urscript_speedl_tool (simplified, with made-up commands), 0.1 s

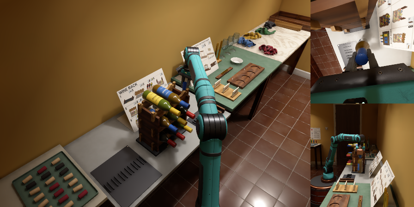R 206 830 1186, -10 99 -12, -74 1 68, 29. Base. Camera 1085, 1 64 77, 100 -1 0

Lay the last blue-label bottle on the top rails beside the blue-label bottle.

speedl(in_tool([-0.019, -0.126, -0.047, 0.15, 0.06, 1.09]), a=5)
rq_move(255)
set_base([0.000, 0.000, 0.00])
